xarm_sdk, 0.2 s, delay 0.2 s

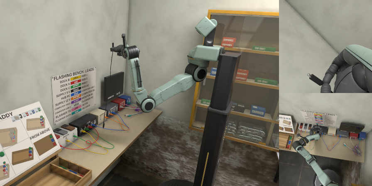R 589 264 646, 99 1 -15, 1 -100 0, 0, tips 22 46 129, 25 63 131, 8 52 81, -14 50 72. Base. Camera -286 1391 817, 47 -83 -31, -85 -51 7
arm.set_servo_cartesian([588.5, 263.6, 646.2, -179.1, -81.1, -0.4])
arm.set_gripper_position(0)
arm.move_thumb(22.0, 46.5, 129.1)
arm.move_index(25.4, 63.3, 130.8)
arm.move_middle(8.1, 52.4, 80.7)
arm.move_ring(-13.7, 49.6, 71.8)
base.move(0.0, 0.0, 0.0)

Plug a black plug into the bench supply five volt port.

arm.set_servo_cartesian([586.8, 284.5, 638.6, -178.8, -81.0, -0.5])
arm.set_gripper_position(1)
arm.move_thumb(22.2, 49.3, 127.9)
arm.move_index(25.8, 60.6, 129.2)
arm.move_middle(8.1, 52.4, 80.9)
arm.move_ring(-13.7, 49.6, 72.4)
base.move(0.1, 0.0, 0.0)
